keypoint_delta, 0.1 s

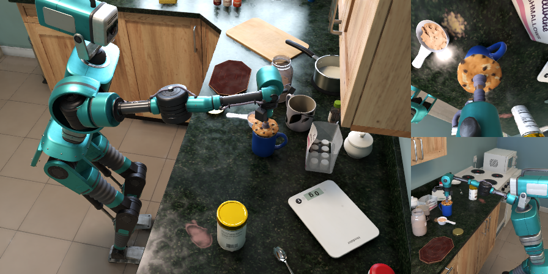R 167 900 916, 2 100 0, 74 -2 -67, 0. Camera 1012, -2 72 70, 100 3 0

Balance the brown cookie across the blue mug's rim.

R501507500498500500498500500
